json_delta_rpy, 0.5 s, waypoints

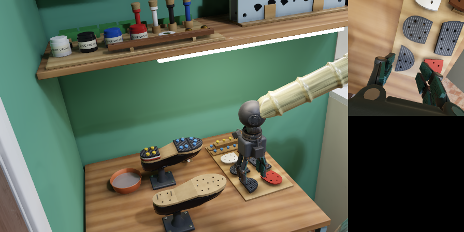R 605 20 72, 0 0 -100, 2 -100 0, 63. Base. Camera -200 464 792, 86 -20 -46, -28 -96 -10

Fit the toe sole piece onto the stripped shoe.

{"arm": {"position": {"x": 1.0, "y": 0.5, "z": -23.4}, "rotation": {"roll": 0.3, "pitch": 0.5, "yaw": 0.0}}, "base": {"forward": 0.2, "left": 0.0, "turn_left": 0.0}}
